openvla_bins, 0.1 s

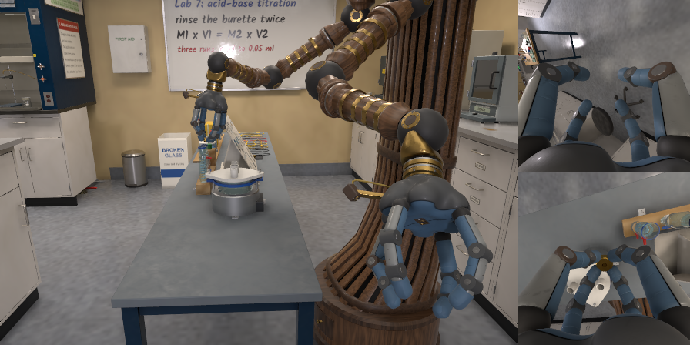R -202 -136 1415, -19 96 20, 81 4 58, 22, tips 0 -20 179, 22 0 178, 0 22 179, -20 1 178. L 224 167 498, -22 84 -49, -61 27 74, 70, tips 0 45 179, 45 0 179, 0 -45 179, -45 0 179. Base. Camera 522, -1 -96 -28

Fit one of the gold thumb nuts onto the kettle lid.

131 140 114 133 124 118 9 128 128 128 128 128 128 128 128 128 128 128 128 128 128 128 128 128 128 92 128 128 128 128 128 128 128 128 128 128 128 128 128 128 128
